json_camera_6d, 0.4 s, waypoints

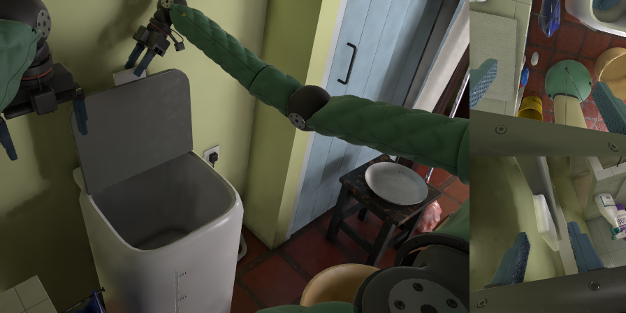R -294 -254 1219, -55 84 5, 64 45 -62, 45. L -318 -30 718, -7 77 64, 77 -37 53, 110. Camera 1783, 7 -77 -64
{"right": {"position": [-0.294, -0.254, 1.219], "rotation": [0.539, 0.311, 0.783, 0.640, 0.453, -0.620], "gripper": 0.045}, "left": {"position": [-0.318, -0.030, 0.718], "rotation": [-0.638, -0.526, 0.562, 0.767, -0.368, 0.526], "gripper": 0.110}}

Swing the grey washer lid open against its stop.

{"right": {"position": [-0.240, -0.297, 1.202], "rotation": [0.535, 0.315, 0.784, 0.641, 0.453, -0.620], "gripper": 0.110}, "left": {"position": [-0.320, -0.030, 0.719], "rotation": [-0.638, -0.525, 0.563, 0.767, -0.369, 0.526], "gripper": 0.110}}
